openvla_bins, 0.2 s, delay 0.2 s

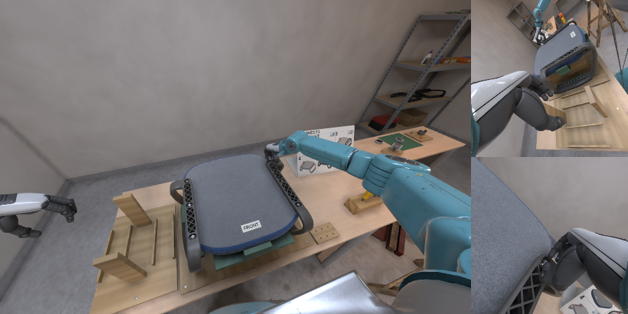R 171 26 784, -3 74 67, -38 -63 68, 4, tips 17 33 106, 18 62 108, 7 42 72. L -474 176 407, 0 75 66, -76 43 -49, 50, tips 15 -14 124, 21 -79 125, 4 -79 125. Base. Head -17 41. Camera 787, 0 -75 -66

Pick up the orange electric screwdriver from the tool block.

128 116 116 128 127 127 13 128 128 128 128 128 128 128 128 128 128 128 128 128 128 128 133 128 128 128 128 128 128 128 128 128 128 128 128 128 128
